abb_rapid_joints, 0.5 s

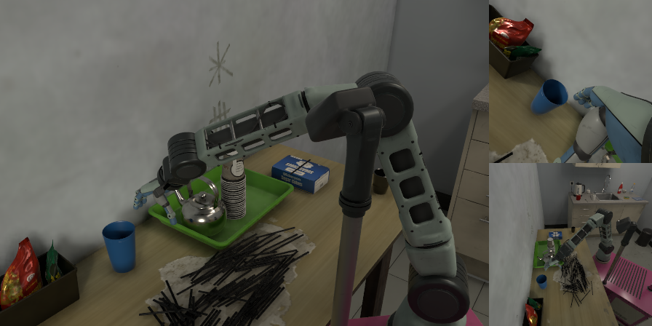R joints -64 18 15 96 -37 38 53, 471 576 183, 0 0 -100, 68 74 0, 81, tips 13 -20 98, 18 99 99, 3 100 99, -11 100 97, -24 97 79. Camera -521 488 852, 87 -12 -48, -13 -99 0
MoveAbsJ [-63.6,18.4,14.8,96.1,-36.9,38.1,52.7], vmax, fine, tool0;
g_MoveTo 80.6;
Set_thumb [12.8,-19.9,97.8];
Set_index [17.6,98.7,98.6];
Set_middle [3.2,99.5,99.3];
Set_ring [-10.6,99.6,96.7];
Set_little [-23.8,96.8,79.0];

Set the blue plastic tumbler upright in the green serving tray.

MoveAbsJ [-58.1,28.5,20.8,84.2,-32.4,35.8,35.5], vmax, fine, tool0;
Set_thumb [12.7,-20.3,97.6];
Set_index [17.5,98.9,98.5];
Set_middle [3.2,99.8,99.2];
Set_little [-24.0,97.0,78.9];
